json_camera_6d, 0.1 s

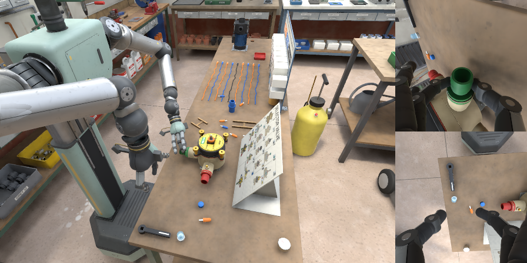R -149 150 706, 6 75 65, 22 -65 73, 47, tips 0 -33 145, 23 103 129, 0 31 146, -23 100 131. L -69 94 1120, 28 94 -17, 18 12 98, 26, tips 0 23 144, 23 -78 146, 0 -21 146, -23 -78 145. Base. Camera 857, -5 -76 -65
{"right": {"position": [-0.149, 0.150, 0.706], "rotation": [-0.973, -0.106, 0.205, 0.224, -0.648, 0.728], "gripper": 0.047, "thumb": [0.000, -0.033, 0.145], "index": [0.023, 0.103, 0.129], "middle": [0.000, 0.031, 0.146], "ring": [-0.023, 0.100, 0.131]}, "left": {"position": [-0.069, 0.094, 1.120], "rotation": [-0.941, 0.309, 0.138, 0.184, 0.124, 0.975], "gripper": 0.026, "thumb": [0.000, 0.023, 0.144], "index": [0.023, -0.078, 0.146], "middle": [0.000, -0.021, 0.146], "ring": [-0.023, -0.078, 0.145]}, "base": [0.000, 0.000, 0.000]}

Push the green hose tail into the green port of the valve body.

{"right": {"position": [-0.149, 0.151, 0.706], "rotation": [-0.973, -0.107, 0.205, 0.224, -0.648, 0.728], "gripper": 0.047, "thumb": [0.000, -0.034, 0.145], "index": [0.023, 0.103, 0.130], "middle": [0.000, 0.032, 0.146], "ring": [-0.023, 0.103, 0.129]}, "left": {"position": [-0.065, 0.094, 1.117], "rotation": [-0.939, 0.315, 0.138, 0.186, 0.126, 0.974], "gripper": 0.011, "thumb": [0.000, -0.009, 0.129], "index": [0.023, -0.078, 0.145], "middle": [0.000, 0.024, 0.118], "ring": [-0.023, -0.078, 0.145]}, "base": [0.000, 0.000, 0.000]}
